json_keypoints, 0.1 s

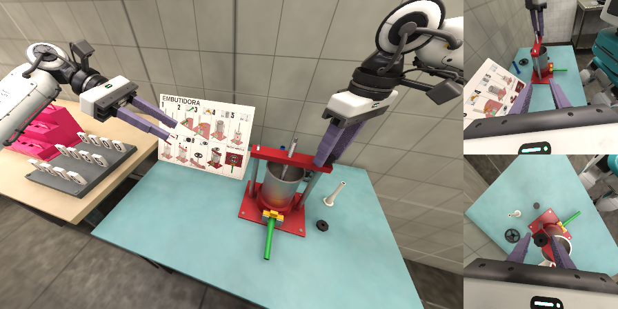R 445 -237 284, 0 1 -100, -45 89 0, 54. L 499 182 328, -7 -82 -57, -100 9 0, 45. Base. Camera 153 2 561, 73 2 -68, 3 -100 0
{"right": {"points": [444.5, -238.0, 404.4, 461.4, -270.0, 284.2, 428.0, -204.5, 284.6]}, "left": {"points": [507.6, 280.2, 396.3, 466.5, 185.0, 327.8, 531.3, 179.4, 327.5]}, "base": [0.0, 0.0, 0.000]}

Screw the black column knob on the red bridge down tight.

{"right": {"points": [445.6, -237.9, 404.4, 465.2, -268.4, 284.2, 426.2, -206.1, 284.6]}, "left": {"points": [507.7, 279.9, 396.3, 466.5, 184.7, 327.7, 531.3, 179.1, 327.5]}, "base": [0.1, 0.0, 0.000]}
